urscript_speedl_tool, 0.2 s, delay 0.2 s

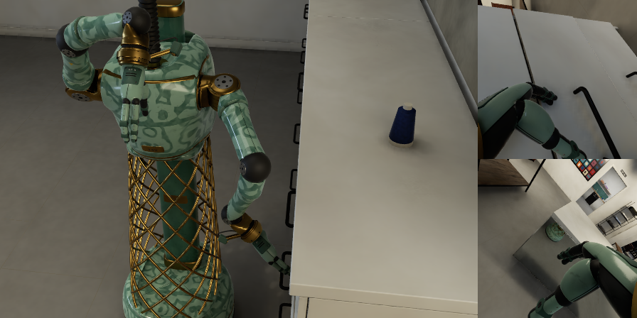R -197 554 917, 0 100 0, -13 0 -99, 81, tips 13 -10 103, 18 89 104, 3 90 105. L 119 1073 1060, 54 73 42, -49 -13 86, 81, tips 12 11 103, 18 -89 104, 4 -90 105. Camera 1631, 0 57 82, 100 -1 0

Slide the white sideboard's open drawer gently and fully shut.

speedl(in_tool([0.000, 0.000, 0.000, 0.00, 0.00, 0.00]), a=5) # right
rq_move(0) # right
set_thumb([0.000, 0.000, 0.000]) # right
set_index([0.000, 0.000, 0.000]) # right
set_middle([0.000, 0.000, 0.000]) # right
speedl(in_tool([-0.005, -0.003, 0.003, 0.00, 0.00, 0.00]), a=5) # left
rq_move(0) # left
set_thumb([0.000, 0.000, 0.000]) # left
set_index([0.000, 0.000, 0.000]) # left
set_middle([0.000, 0.000, 0.000]) # left
